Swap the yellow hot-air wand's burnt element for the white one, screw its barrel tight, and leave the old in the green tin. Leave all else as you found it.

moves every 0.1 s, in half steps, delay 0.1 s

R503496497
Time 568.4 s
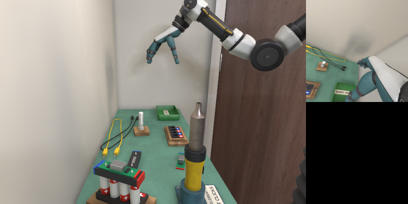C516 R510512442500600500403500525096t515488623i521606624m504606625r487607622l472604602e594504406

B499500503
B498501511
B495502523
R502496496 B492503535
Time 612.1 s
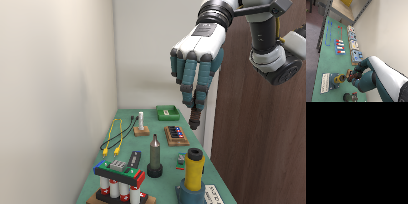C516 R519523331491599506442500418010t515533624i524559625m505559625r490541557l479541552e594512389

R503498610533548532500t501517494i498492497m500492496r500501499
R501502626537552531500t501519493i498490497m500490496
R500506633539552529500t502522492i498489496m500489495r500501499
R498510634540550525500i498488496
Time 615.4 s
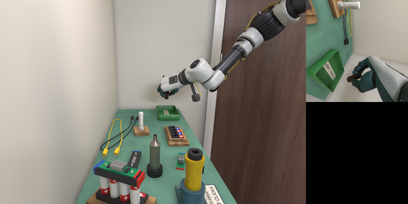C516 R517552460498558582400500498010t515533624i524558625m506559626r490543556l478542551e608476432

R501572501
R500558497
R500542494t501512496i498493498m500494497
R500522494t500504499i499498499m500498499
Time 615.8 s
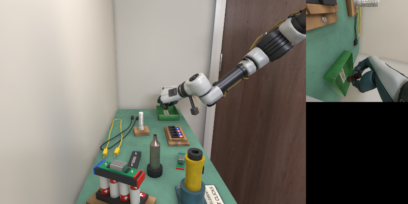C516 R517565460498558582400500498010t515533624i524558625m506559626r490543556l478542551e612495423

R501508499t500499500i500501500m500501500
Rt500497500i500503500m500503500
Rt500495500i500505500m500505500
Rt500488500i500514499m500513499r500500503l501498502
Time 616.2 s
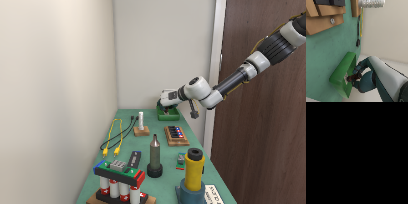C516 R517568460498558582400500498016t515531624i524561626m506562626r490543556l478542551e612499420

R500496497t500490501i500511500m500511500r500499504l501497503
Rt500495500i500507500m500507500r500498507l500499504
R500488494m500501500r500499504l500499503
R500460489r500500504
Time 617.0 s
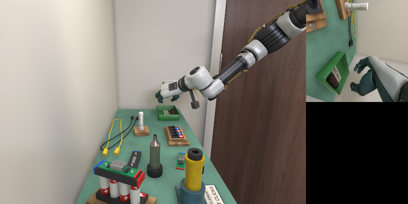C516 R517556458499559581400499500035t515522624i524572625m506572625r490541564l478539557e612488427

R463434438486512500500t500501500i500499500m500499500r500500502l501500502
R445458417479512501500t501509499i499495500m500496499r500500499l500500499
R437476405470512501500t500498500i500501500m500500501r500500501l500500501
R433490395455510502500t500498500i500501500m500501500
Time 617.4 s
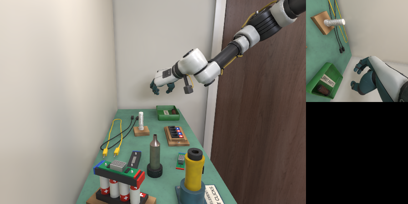C516 R510545447505568573400499507027t515527623i523569625m506569625r490540565l479539559e604477430

R432494394440508504500t499495501i500502500
R429498397428506508500m500501500
R432502402419506511500
R441504415419504511500
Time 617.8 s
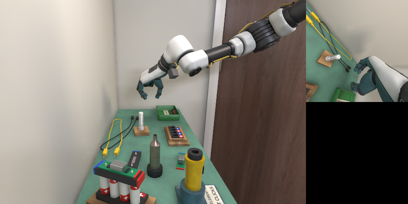C516 R496546426505591542401500513033t515523624i523571625m506571625r490540566l479539560e598488421

R455504432429502510500
R473502457452502507500
R486500477474502505500
hold
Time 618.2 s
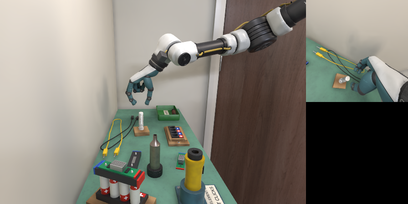C516 R488548413500600502401500515033t515523624i523571625m506571625r490540566l479539560e592488418

R502496496497500500500
hold
hold
hold
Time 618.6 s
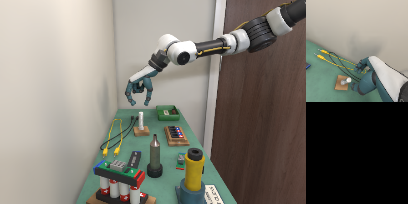C516 R487548413500600500401500515033t515523624i523571625m506571625r490540566l479539560e592488418

hold
hold
R503498500
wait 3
R510520496t500502500i500498500m500498500
R516546496t501508499m500497499r500500499l500500499
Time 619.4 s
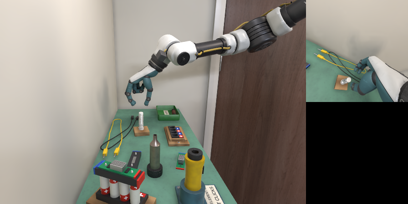C516 R488548413500600500401500515033t515523624i523571625m506571625r490540566l479539560e592488418

R516570496t500502500m500498500r499500500l500500499
R507570499t501509498i500496499m500496499r500500499
R502560496t500502500i500496500m500497500r500500501l500500501
R502544496t500503500i500491500m500496500
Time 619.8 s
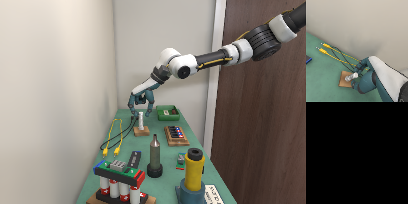C516 R489561413500600500401500515022t516530623i523567625m506567625r490540566l479539559e593495413

R503524497t499500501m500497501
R504510499t499502501i500496501m500496501
R503500500i500501500m500496500r500500499
Rt500504500m500496500
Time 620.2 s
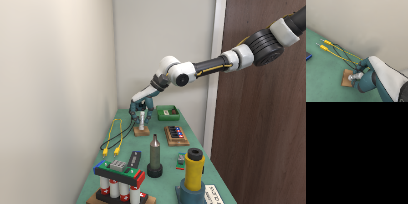C516 R489566413500600500401500515016t515531624i523561626m506563626r490540567l478539560e593499408

Rt501510497i499493498m500496498r500500498l501500498
Rt502518494i499489497m499492496r500500497l501500497
Rt502515494i499490497m499493496
R503480497t502516494i499490497m500493497r500500497l501500497
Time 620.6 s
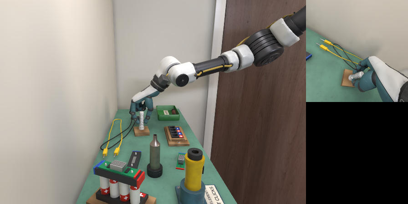C516 R489566413500600500401500515011t515534624i524561625m506560625r490540564l479539558e593499408

R503454497r500500497
R501424499500498500500l500500498
R501404499500496500500r500500497l500500498
R506396492500494500500t502516494i497489496m499493497l500500498
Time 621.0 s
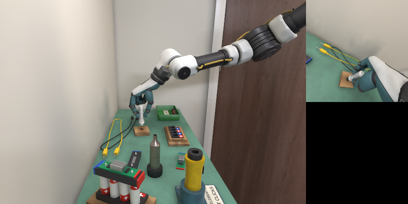C516 R489557413500600500401500514011t515534623i525560626m507560625r491540561l479539555e594495412

R512400478t502514495i497490496m499494497r500500497l500501498
R521414450500496500500t502515495l500501498
R530426419500494500500t502514495r499501498l500501498
R539440391500492500500t502518493i498488496m500493497
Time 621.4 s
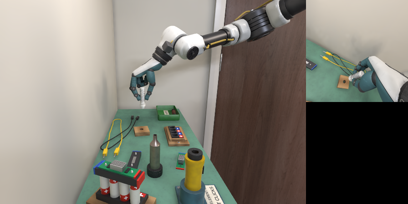C516 R491540407499600500401499511011t515534623i523560625m506559624r491540558l479540553e594479424

R545452377499494499500t503522491i498486495m500491496l500501499
R550462370499494499500t503525489i498485494m500490495r500502499l500501499
R551470368499494499500t503524490
R548480368500492500500
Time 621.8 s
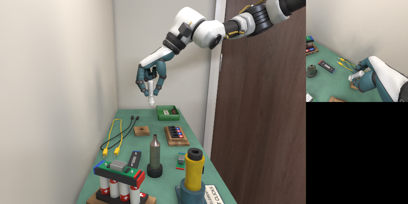C516 R499532384500600500400500507010t515535623i524560625m506559624r490541557l478541551e594475426

R547486367500492500500t503522491r500501499
R548490362
R548494362501494499500t502517494i497488496m499493497
R550498364501494499500t502513496i498490497m500495498
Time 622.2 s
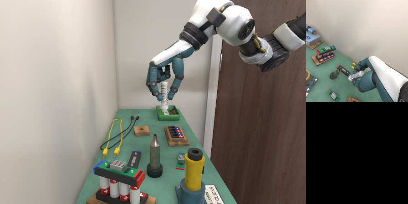C516 R508529360499600500400499503010t515535623i524560625m506559624r490543556l478542551e597503406

R551500363499492499500t502512496i498491497
R548498374499494499500t502511496m500496498
R542498391500494500500
R530498421
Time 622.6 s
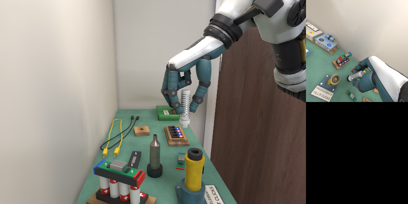C516 R516529335500600500400500499011t515534623i524560625m506559624r490543556l478542551e602521370

R518500455500498500500t502515495i498490496m500495498
R507498482t502517494i498489496m500494498
R503498497t503518494i498488496
Rt503519494m500493498
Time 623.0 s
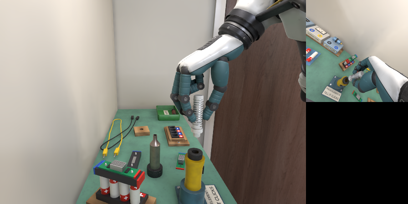C516 R519530327500600500400500497011t514534623i524560625m506559624r490543556l478542551e606523355

Rm500493497
Rt503517494
Rt502515495m499494497
Rt502513496i497489496m499495498
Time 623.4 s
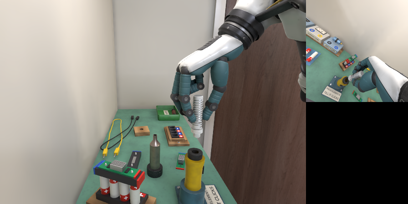C516 R519530328500600500400500497010t515534624i525560625m507559625r490543556l478542551e606523355

R503508497501500501500t502511496i497490496m499496498
R504530499503500506500t502511497i498491497
R507544499504500507500t502511497m500497499
R506540500t502513496i498490497m500497499
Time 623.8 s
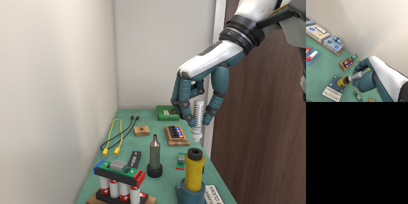C516 R519533327498600501400498497011t515533624i524560625m506559624r490543556l478542551e608524354

R504528499t503521492i497487495m500493497
R501520499t504526489i497484493m500490495
R501518499t504527489i497482493m500489495
R501516499
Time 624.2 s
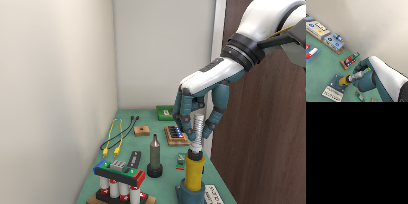C516 R520539327497600502400497497010t515534624i524560625m506559624r490543556l478542551e612525355

R501516499
R503520497t505528488i497482492m499489495
R503524497t505530486i497481491m499488494
Rt506533485i496479491m499486494
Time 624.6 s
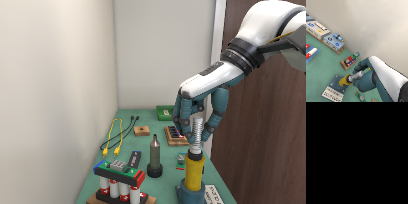C516 R519540327495600502400495497009t514534623i524559625m506559624r490543556l478542551e613526356

Rt505534483i496481492m499485492
Rt506535483m499484492
hold
R501518499t506534483
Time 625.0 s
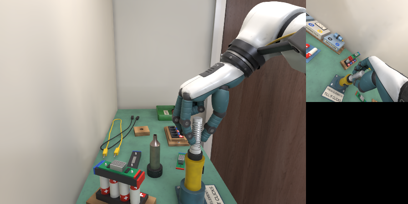C516 R520541327495600502400495497007t513536623i525559625m503557624r490543556l478542551e613526356

R499510499t506532484m502487493
R499502499
R499496499
R500490497t505531486i495482493
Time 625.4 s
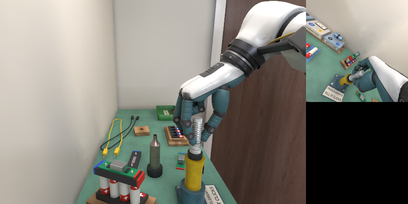C516 R520541327496600502400496497006t514536623i526559625m503557623r490543556l478542551e613526356

R500488497t505530486i495483493m502488494
Rt505529487
Rt504526488i495484493m502489494
Rt504524490i495485494m502490495
Rt503522491i495486494
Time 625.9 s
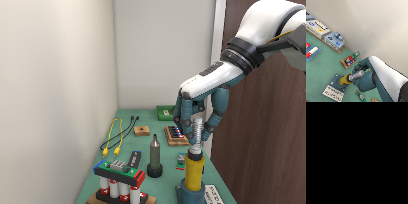C516 R520540328497600502400497498007t514536623i526560626m504557624r490543556l478542551e613526355

R500492497t501512496i498492497m501495497
R499496496t499500500i501499500m499500500
Rt499498500i501501500m499502500
R500494497t500497500i500504500m499504500
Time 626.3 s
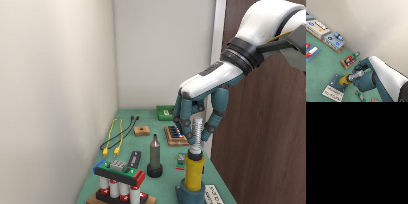C516 R520540328497600502400497498010t514534624i526561626m504558625r490543556l478542551e613526355

R500480497t500491500i500510499m500511500r500499502l500499501
R501454499t501488500i499510499m501514500r500497503l501497503
R501430499500498500500t501491501i498506500m502509501r500498506l501498505
R501418499500494500500t501496500m502503500r500499504
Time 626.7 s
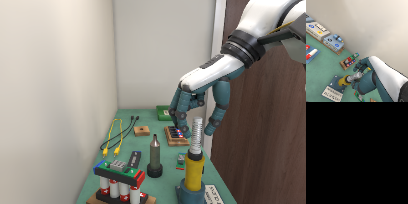C516 R519536327496600502400497497031t515525624i526570625m504570625r490541558l479540553e611525355

R501424501501488499500t500497500i499502500m502501500r500500503l500500502
R496436507501484499500t500498500r500500502l500500502
R485454519500482497500r500500502
R471474536499480499500r500500502
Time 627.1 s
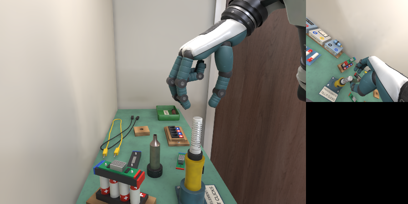C516 R519523328497600502401497490036t515521624i524572625m506572625r490540562l478539557e604523355

R455496557499474499500r500500502l500500502
R442520575499468499500r500500502
R439546581497462497500r500500502
R442568575497460497500l501500501
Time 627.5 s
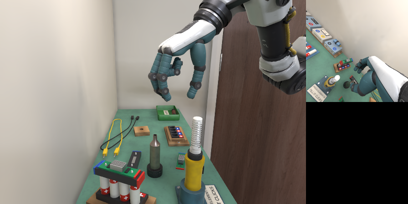C516 R510523339498600501404498472037t515520624i524573625m507572625r490540565l478539559e595517377

R453580561499462499500
R465580544499468499500
R480564525500478500500
R488538511500488500500
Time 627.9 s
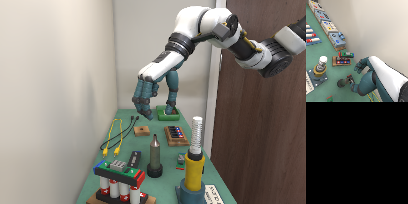C516 R502538350500600500413500451037t515520624i524573625m507573625r490540566l479539559e592507397

hold
R500502500
hold
hold
hold
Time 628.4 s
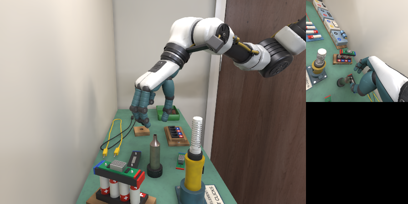C516 R500542352500600500415500448037t515520624i524573625m507572625r490540566l479539559e593507397

R503524500
R503550500t501507499i499497500m500497500r500500499
R504572502t500502500i500498500m500499500r500500501
R504574502t501509498i499496499m500496499r500500499l500500499
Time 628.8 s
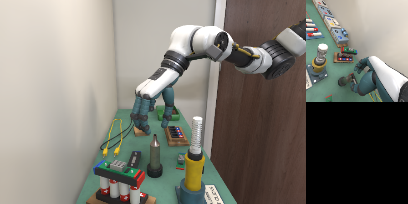C516 R500548352500600500415500448033t515523624i524572625m506571625r490540566l479539559e594508396

R504562499t500502500i500496500m500496500r500500501l500500501
R503544500t500508501i500491501m500491501
R501522499t500510498i499495499m500495499r500500499l500500499
R501510499t499501501i500497500m500497500r499500500l500500499
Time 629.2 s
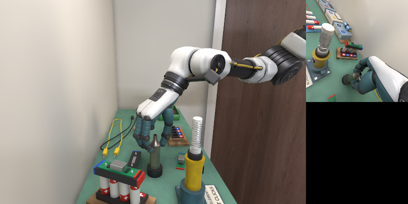C516 R501559352500600500415500448022t515529624i524565626m507565625r490540566l479539560e596512392

Rt500506498i499494498m500496498r500500499
Rt502520493i499486496m499488496r500501498l500501498
Rt504535484i497480493m499482492r500500497
Rt505538482i497480493m499482492r500500497l501500497
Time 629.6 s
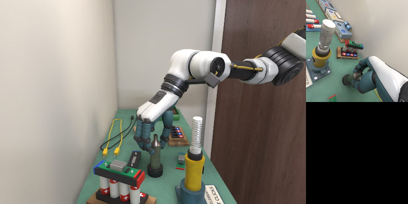C516 R501560352500600500415500448017t515530624i524563625m506563624r490541564l479540558e597513391

Rr500500497l501501498
R503480500500494500500t504535484i497481493m499483493r500500497l501501498
R503446500500484500500t504531486i497483494m499485493r500500497l500500498
R500404500500466500500t503527489i498485495m499487494r500500497l500500498
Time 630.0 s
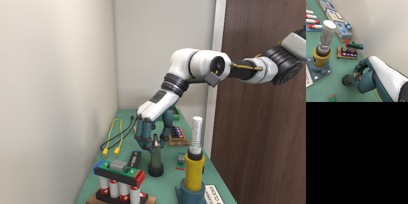C516 R501558352500600500416500446016t515532624i524563625m506563625r490540561l479541555e597513391

R500372497500448500500t502522492i498487496m500489496l500500498
R502354496500436500500t502519493i498488496m500491496r500501497l500501498
R504346493500430500500t502517495i498490497m500492497l500501498
R515350481499426499500t501515495m500492497
